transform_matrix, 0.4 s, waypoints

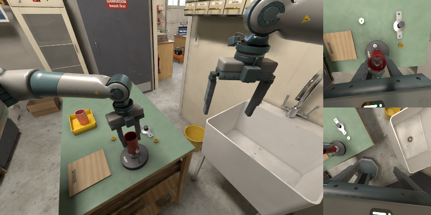R 488 -188 1180, 0 0 -100, 0 -100 0, 128. L 491 165 992, 0 0 -100, 63 -78 0, 57. Base. Camera 143 6 1441, 80 6 -60, 7 -100 0
right matrix: 1.000 -0.001 -0.002 0.488 -0.001 -1.000 0.000 -0.188 -0.002 0.000 -1.000 1.180; gripper: 0.128
left matrix: 0.777 0.629 0.000 0.491 0.629 -0.777 -0.001 0.165 -0.001 0.000 -1.000 0.992; gripper: 0.057
base: 0.000 0.000 0.000

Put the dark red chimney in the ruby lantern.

right matrix: 1.000 0.000 -0.002 0.488 0.000 -1.000 0.000 -0.188 -0.002 0.000 -1.000 1.180
left matrix: 0.777 0.629 -0.002 0.490 0.629 -0.777 0.000 0.165 -0.002 -0.001 -1.000 0.955; gripper: 0.053
